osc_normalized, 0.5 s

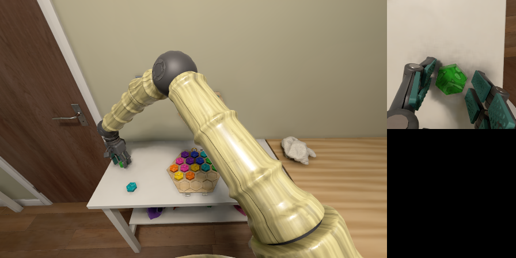R 764 243 30, 0 0 -100, 57 82 0, 57. Base. Head -13 36. Camera 136 -20 661, 79 -18 -59, -22 -97 0

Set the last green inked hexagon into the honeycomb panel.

[0.001, 0.000, -0.016, 0.013, -0.002, 0.000, 0.34, 0.000, 0.000, 0.000, 0.000, 0.000]
